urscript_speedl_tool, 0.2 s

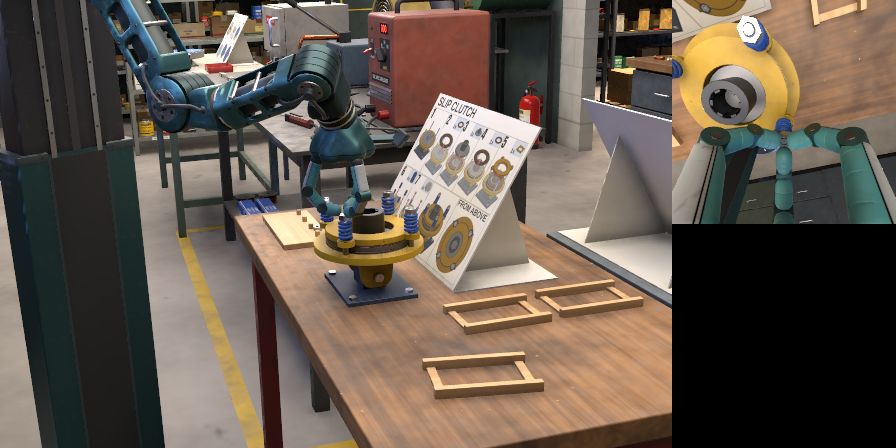R 0 381 1289, 1 100 0, -49 0 -87, 10, tips 0 -13 137, 11 7 137, -11 6 137. Base. Camera 529, -1 29 96, 100 4 0

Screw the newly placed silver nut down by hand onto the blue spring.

speedl(in_tool([0.000, 0.000, 0.045, -0.03, -0.01, 0.46]), a=5)
rq_move(239)
set_thumb([0.000, 0.000, 0.000])
set_index([0.000, 0.000, 0.000])
set_middle([0.000, 0.000, 0.000])
set_base([0.000, 0.000, 0.00])
